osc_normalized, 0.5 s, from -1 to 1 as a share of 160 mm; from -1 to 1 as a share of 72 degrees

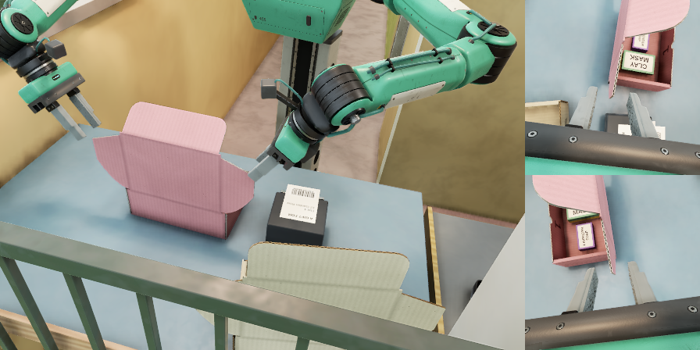R 782 -144 1005, -10 56 -82, 99 17 0, 40. L 717 218 1007, 9 -57 -82, -98 -17 1, 39. Base. Camera 1261 472 1461, -71 -32 -62, -45 89 6

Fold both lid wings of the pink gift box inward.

[-0.033, 0.089, -0.140, 0.004, -0.012, 0.000, 0.38, 0.005, -0.096, -0.144, 0.003, -0.013, 0.000, 0.39, 0.000, 0.000, 0.000]
